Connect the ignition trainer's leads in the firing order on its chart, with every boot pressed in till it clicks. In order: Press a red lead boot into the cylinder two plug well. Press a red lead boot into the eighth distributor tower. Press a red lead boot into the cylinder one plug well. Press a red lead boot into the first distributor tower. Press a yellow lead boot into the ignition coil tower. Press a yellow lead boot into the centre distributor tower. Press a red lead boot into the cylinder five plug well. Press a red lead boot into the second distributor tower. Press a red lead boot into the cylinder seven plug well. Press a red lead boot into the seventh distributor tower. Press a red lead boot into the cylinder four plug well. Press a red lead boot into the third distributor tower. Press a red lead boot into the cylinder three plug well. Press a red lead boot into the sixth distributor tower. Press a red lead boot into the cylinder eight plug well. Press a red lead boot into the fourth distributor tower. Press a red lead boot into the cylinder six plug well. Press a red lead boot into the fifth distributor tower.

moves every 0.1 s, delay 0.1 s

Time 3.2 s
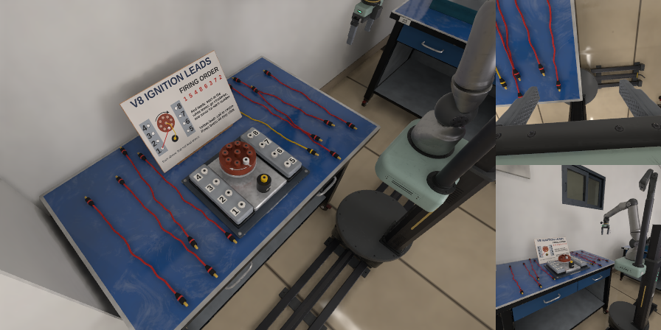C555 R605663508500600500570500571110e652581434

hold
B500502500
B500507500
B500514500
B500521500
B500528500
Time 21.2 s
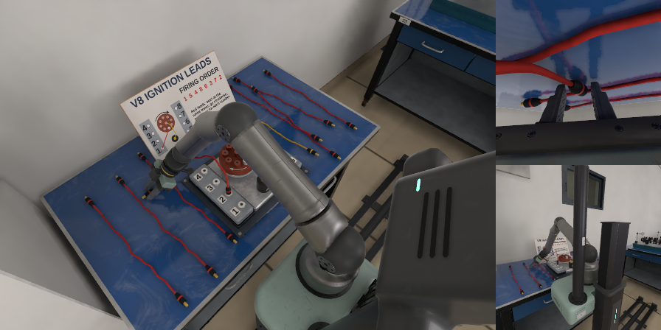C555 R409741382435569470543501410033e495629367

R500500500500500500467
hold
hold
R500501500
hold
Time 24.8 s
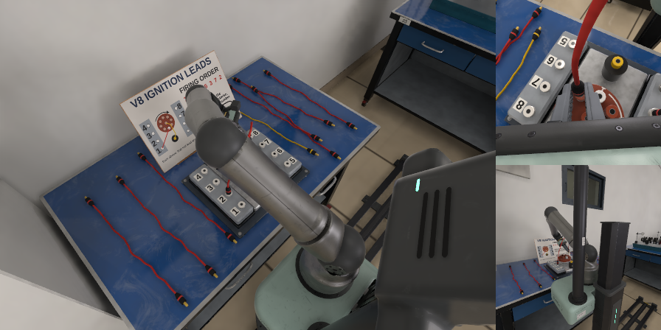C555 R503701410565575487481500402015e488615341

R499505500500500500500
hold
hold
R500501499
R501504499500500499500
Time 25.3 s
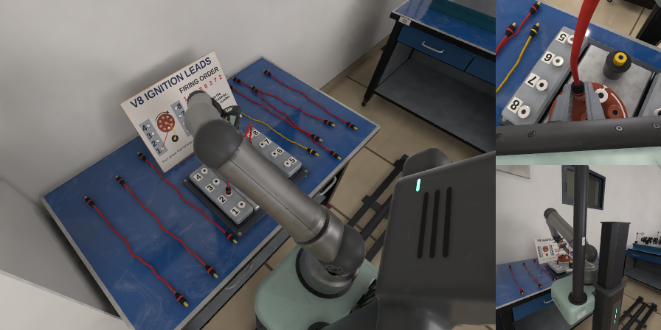C555 R503705410565575487481500402015e487616341

R500507499
R500509500
R500509500
R500510500
R500511500
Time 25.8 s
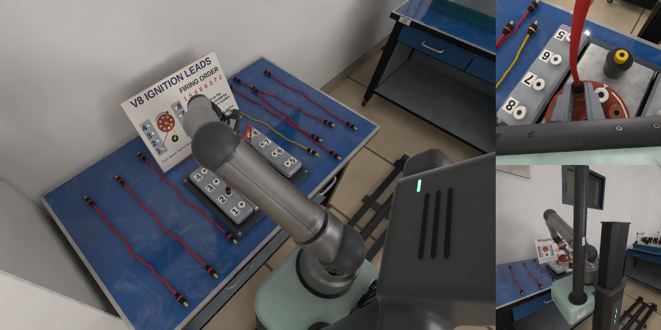C555 R503709409566574487481500402015e486618342

R500512500
R500510500
R500507500
R500503500
R500499500
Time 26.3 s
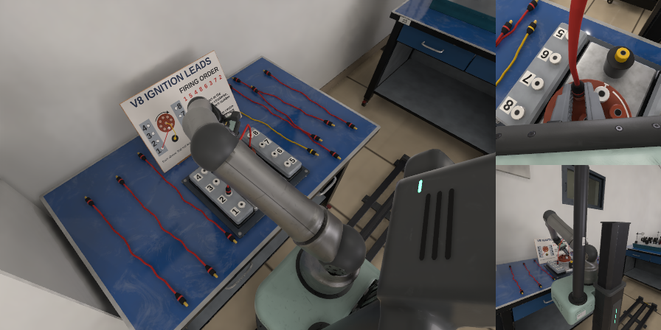C555 R503710409567574487481500402015e485620343

R500498500
hold
hold
hold
R500498500500500500515
R500498500500500500509
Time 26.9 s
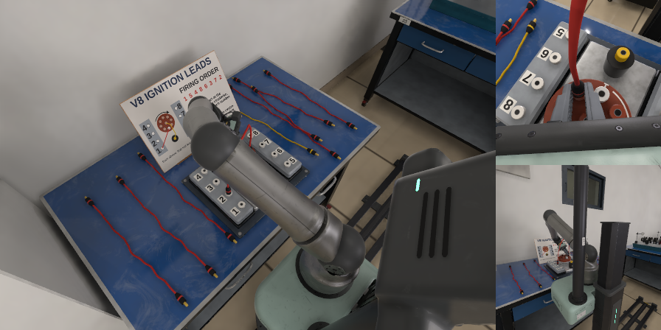C555 R503710409566574487481500402015e485619342

hold
hold
R494495501
R485484502500499500500
R477478499499496502500
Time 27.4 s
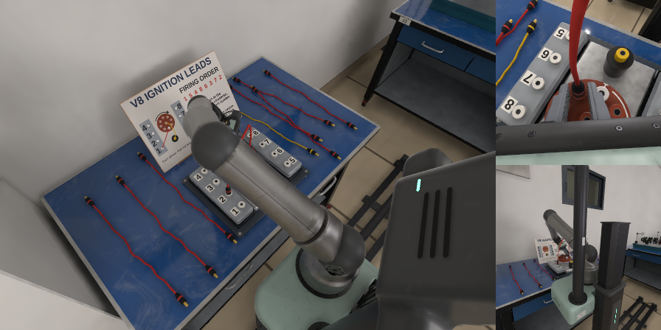C555 R502709409566574487481500402024e486619342

R472477492499490504500
R472481486499486506500
R475487482498484507500
R479493481497483507500
R482495480497483507500
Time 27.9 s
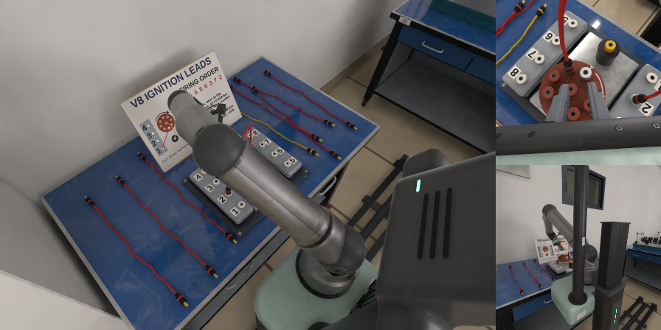C555 R488698405560580498501497400024e489610333

R483496480497483507500
R484497479496483507500
R485497479496483506500
R487498479496483506500
R488499479495483506500
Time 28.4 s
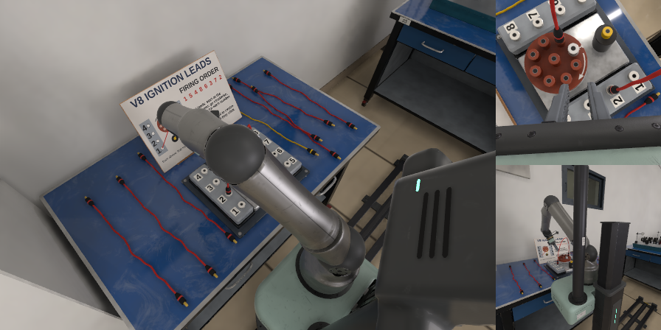C555 R479696393548587511534493406024e497600323

R490499479494483506500
R492499479494483506500
R493500478493483506500
R495501477493484505500
R497502478493484505500
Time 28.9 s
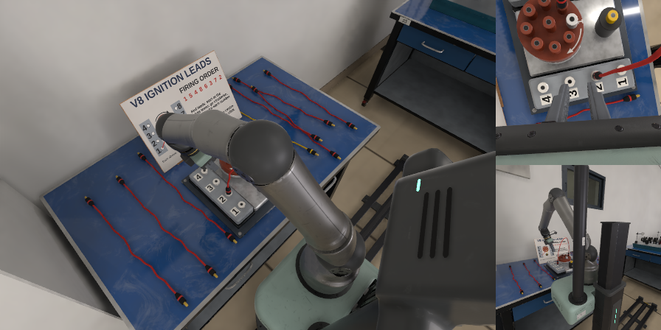C555 R474696381533593514563489423024e508592319

R498502478493483505500
R500503478492483505500
R501504478491484504500
R502505480491484503500
R503505481492484503500
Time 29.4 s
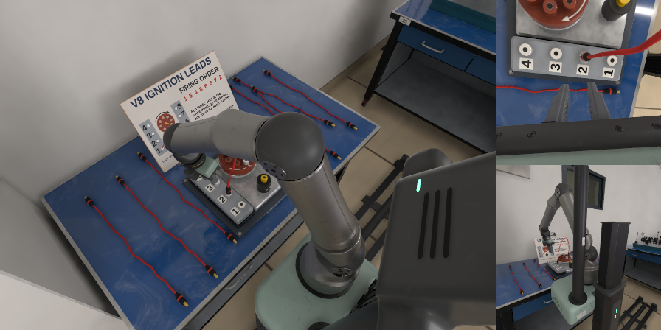C555 R473697369521597509585486449024e518587318

R504506481491484503500
R505506482491484503503
R505507483491484502500
R505507484490484501503
R505508485490484501500
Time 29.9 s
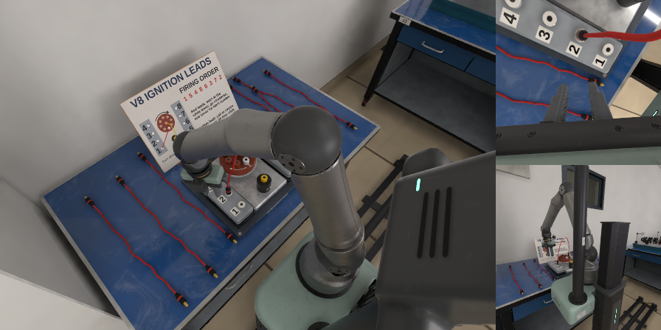C555 R475700359515599499597485480027e523585319

R505509487490484500503
R505509487490484500500
R504509489490484499500
R504509489491484499500
R504510490491484498505
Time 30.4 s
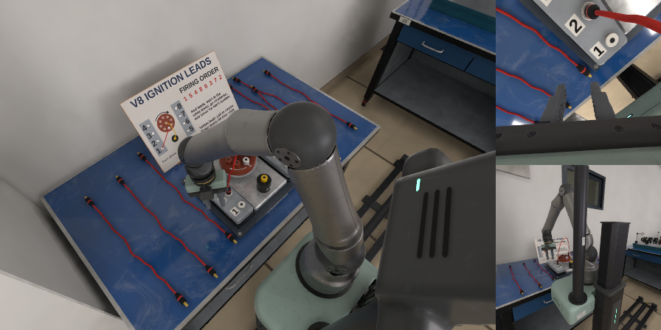C555 R478705352517597485598485513033e521586322

R504511491490484497500
R504511492490484497500
R503511493491484497500
R504512492492484496500
R503515493492484495500
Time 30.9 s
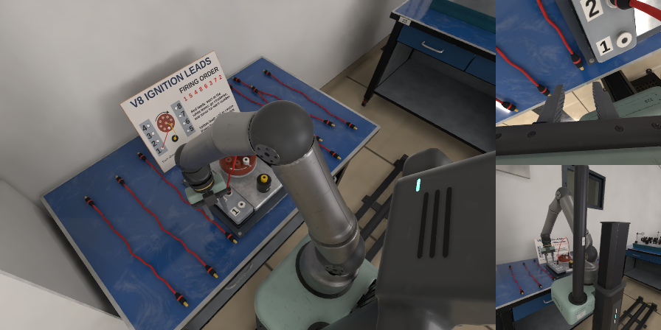C555 R480711347528593475588486545038e514590327

R503516493492484495503
R503517494493485495500
R503519495494488495500
R502520497496492496500
R501515499498495498500
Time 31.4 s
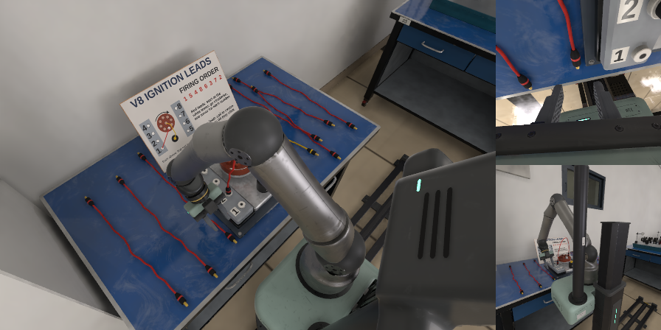C555 R482720343544585472570486570041e503598331

hold
R500501500
hold
hold
R506511497503500497485e490505493
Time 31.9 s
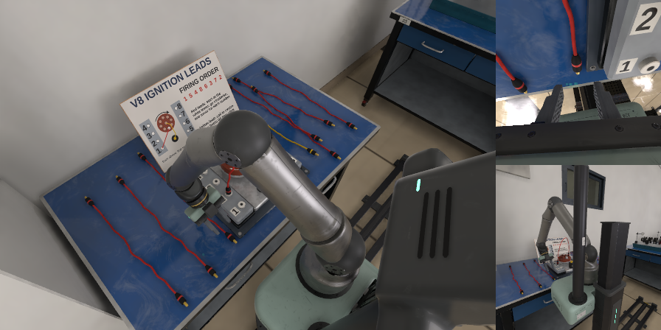C555 R482724343547584473567486573041e499601332

R511522493506500494500
R511528491507500494500
R510529494506500495500
R506524497504500497500
R502516499
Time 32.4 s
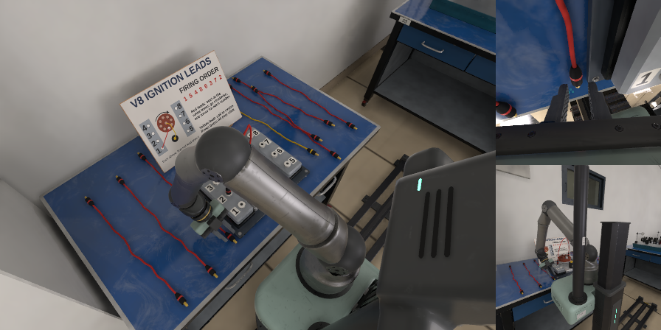C555 R487737340554582481565473571026e491607329

R501508499
R500503499500500500500
R500500500
R500499500500500500474
hold
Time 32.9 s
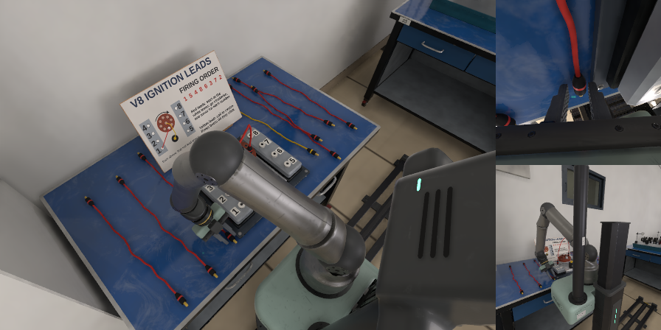C555 R487740340555582481565473571025e488610329

hold
hold
R499500499
R494500494
R489500488
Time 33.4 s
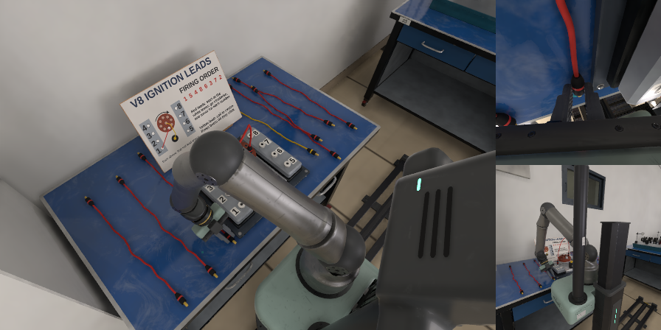C555 R487740339555582481565472571015e488610329

R486500485
R486499485500500500514
R491500490500500500511
hold
hold
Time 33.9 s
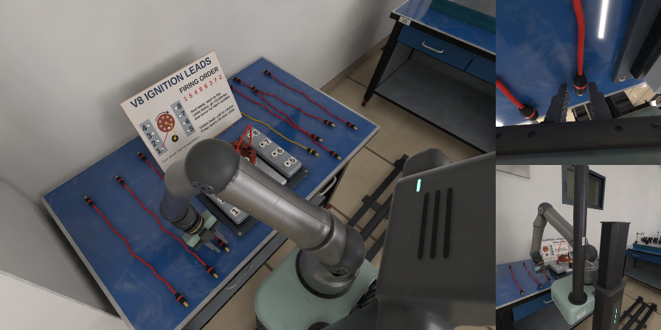C555 R481739333555582482565472571026e486611325

R500500500499500500500
R500500500496501499500
R501500500493502499500
R501501500489502498500
R501501500486502497500
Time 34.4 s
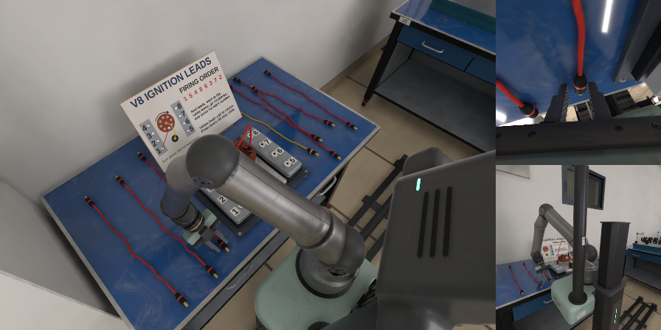C555 R481739333555579474566477572026e486612328

R501501500484502496500
R501501499483502496500
R501502499484502496500
R501502500485502497500
R500501499488501498500
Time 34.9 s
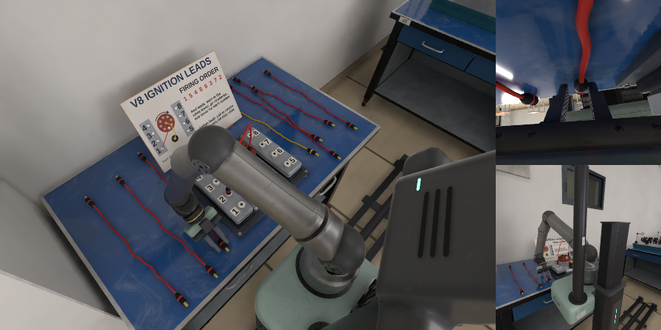C555 R482740332559564451568494573026e484621342

R500500500492500498500
hold
hold
R500500499
R500500499500500500474
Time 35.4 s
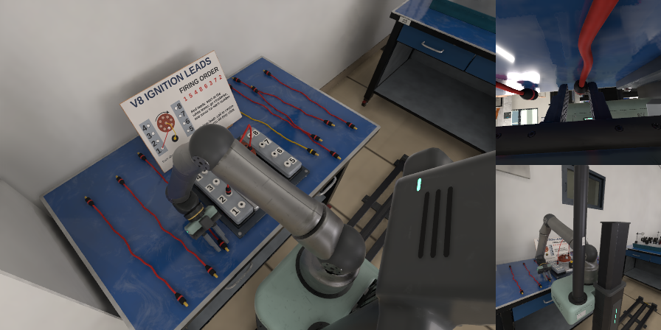C555 R482740332560557445568500574026e483626347

hold
hold
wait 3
R498487496501502501500
R495472491503504503500
R491465482506508505500
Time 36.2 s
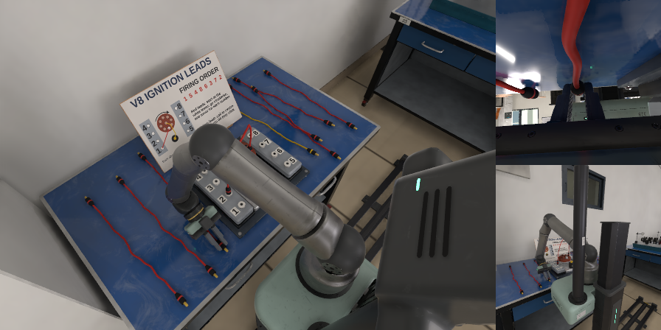C555 R481738332559558444569500573015e484623346

R487465475508511507500
R487468472510513508500
R487472472511513508500
R488476473511513507500
R489478474512513507500
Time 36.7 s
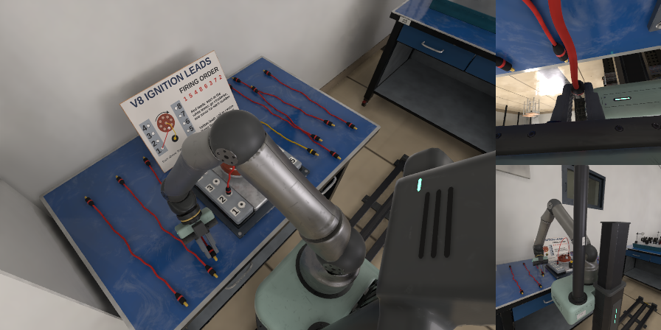C555 R475721319540574445582499558015e499602333

R492480476512514506500
R495481479513513506500
R499483484513513505500
R502485489513513505500
R506488497514512504500
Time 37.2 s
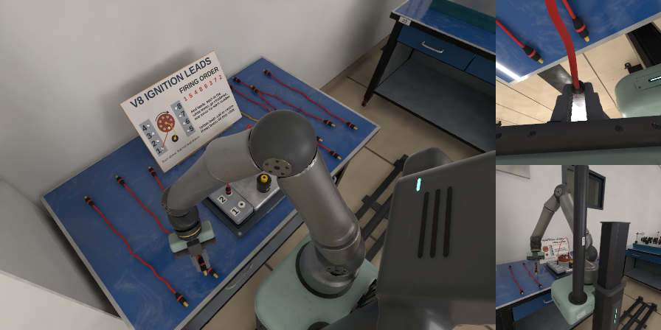C555 R471710307518589458594498535015e517587319

R511489505515512504500
R514490514515512503500
R516491523515512502500
R517493530515512501500
R517494535515512501500
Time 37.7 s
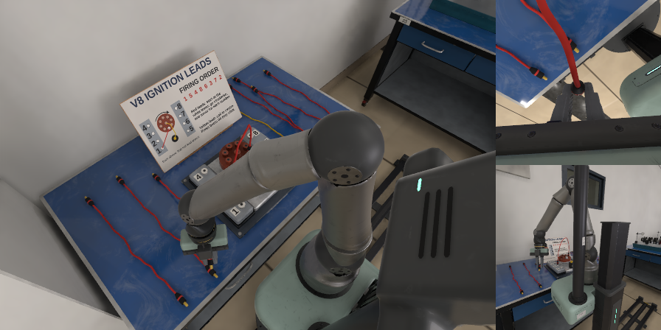C555 R477704311504598482599498511015e536580312

R516496538515512500500
R515497539515512499500
R514499539515512499500
R514500538515512498500
R513502536515512497500
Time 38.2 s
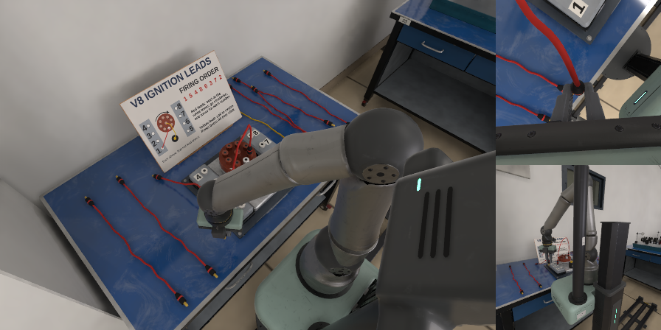C555 R486702331503600508599498487015e546579311

R511503534516512497500
R510505532515513496500
R509507531515513495500
R508510530515513495500
R508512528514512495500
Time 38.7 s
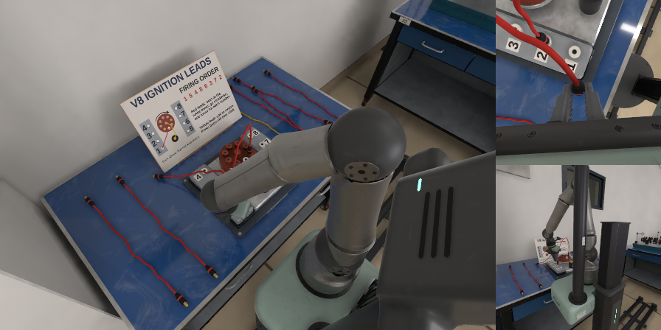C555 R492704350514593533593499464015e539580313

R508517526513512494500
R507522523511511494500
R504523516508507496500
R502521508505504498500
R501513503
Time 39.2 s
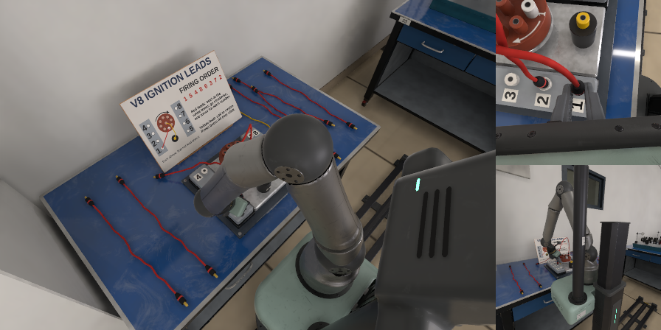C555 R496714362531582547584500446015e518586315

hold
hold
hold
R501502500500500499500
R501505500
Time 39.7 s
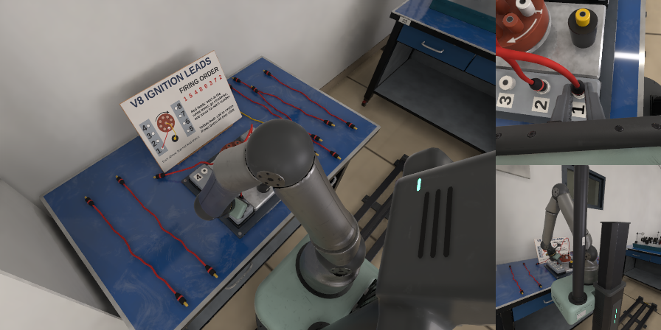C555 R496717363532581549583501445015e513589316

R500508500e491505496
R500509499
R500509499
R501510499
R500511499
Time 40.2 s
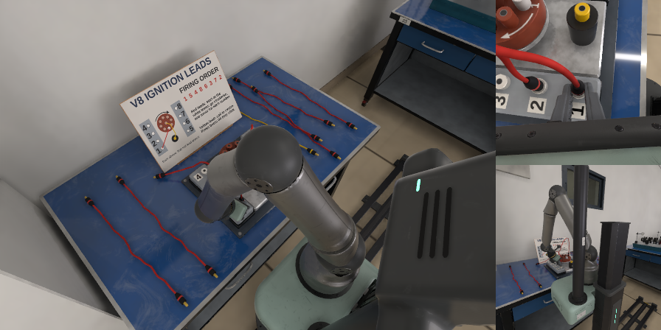C555 R496721363533581549583500444015e509591314

R501511499
R501509500
hold
R501503500
R501499499
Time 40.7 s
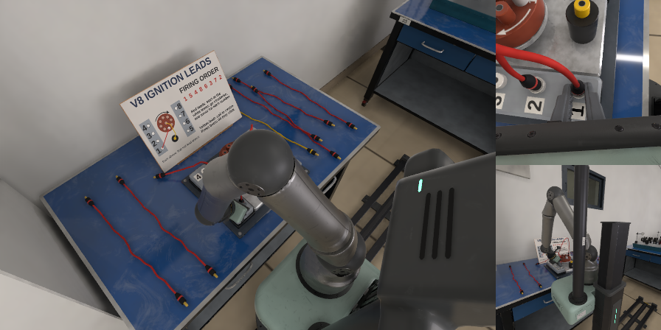C555 R496723363533580550583500445015e506592314

R501498499
hold
hold
R501498499500500500514
R501498499500500500509
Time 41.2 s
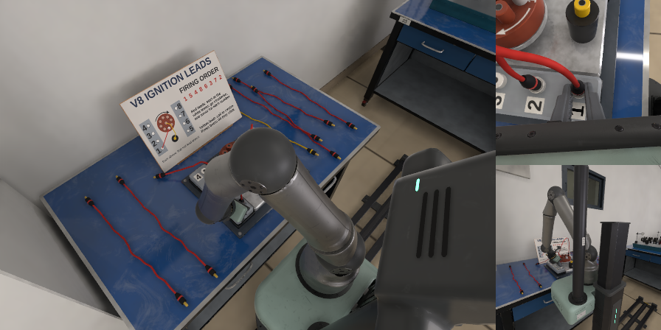C555 R496723363532581549583500445015e507592314

hold
hold
R497494497
R492483490
R482475489498501502500
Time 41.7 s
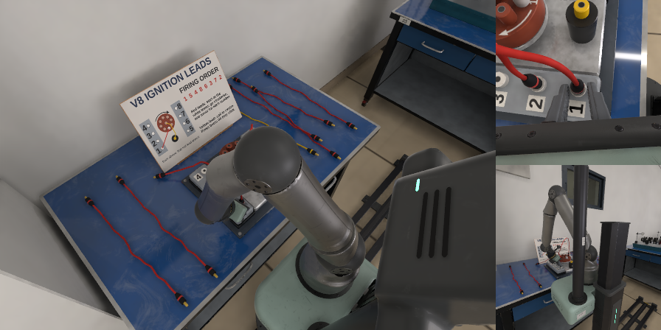C555 R496720362532581549583500445024e509591314

R471472495494503505500
R462477505491505508500
R458486515490506511500
R456493522489507513500
R456497525489507514500
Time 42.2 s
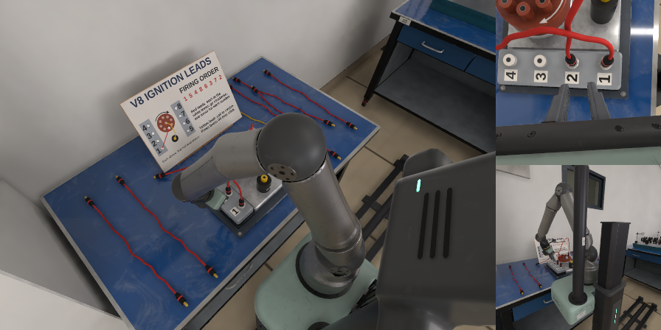C555 R477709364523591535578504438024e518587317

R455500525489506514500
R454503526489506514500
R454506526490506515505
R455509526491507516500
R455511524491507516511
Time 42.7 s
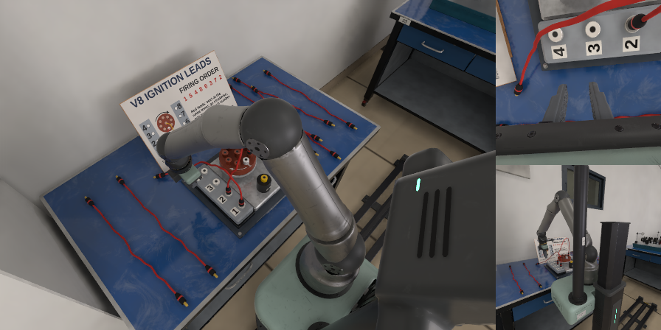C555 R452710378501599514568510427029e511592331

R454512523492507516500
R454514521492507516511e491522536
R455515520493507516500e493524537
R458518520494507516505
R462522519495506515500
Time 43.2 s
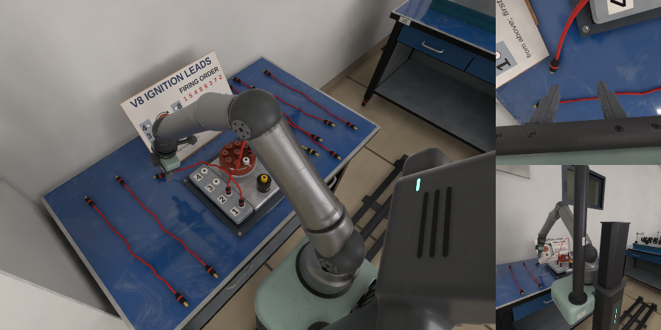C555 R428717390473596501554516417055e505604349

R472523517497505512500
R486522513498503508500
R495516507499502505500
R499508503
hold
